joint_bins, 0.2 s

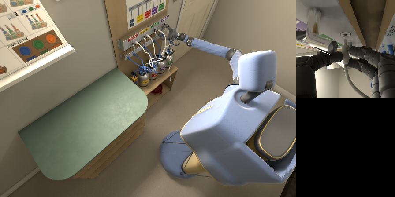R joints 43 58 -53 80 14 47 -84, 951 -394 1028, 53 79 32, -9 43 -90, 7, tips 0 -16 158, 15 14 160, -15 13 160. Torso joints 641. Base. Camera 135 553 1950, 33 -35 -88, -67 -74 5

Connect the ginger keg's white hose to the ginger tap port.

129 126 128 126 127 128 128 0 128 128 128 128 128 128 128 128 128 128 128 128 128
